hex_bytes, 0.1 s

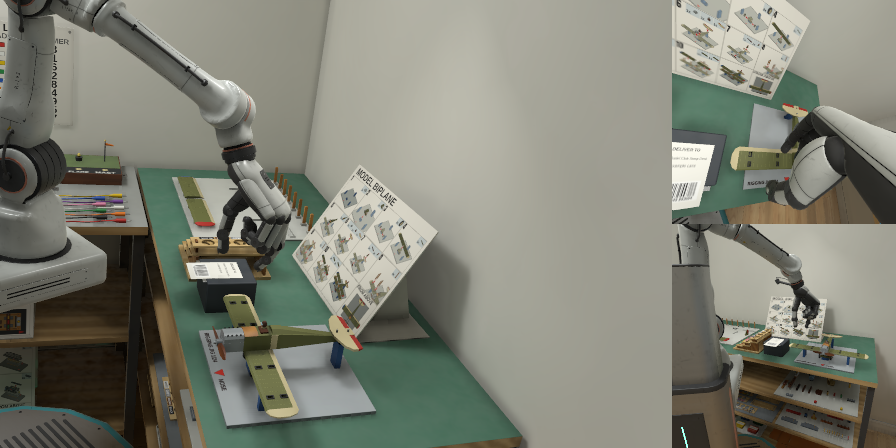R -89 602 1243, -26 96 -8, 95 24 -18, 37, tips 22 24 177, 22 103 178, 8 61 105, -14 57 94, -30 55 84. Base. Camera 793, 6 38 92, 99 -16 0

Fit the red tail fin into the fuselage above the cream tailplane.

9207C07EA7EF7F88AED768008278018017CC801800800800800800800800800800800800800
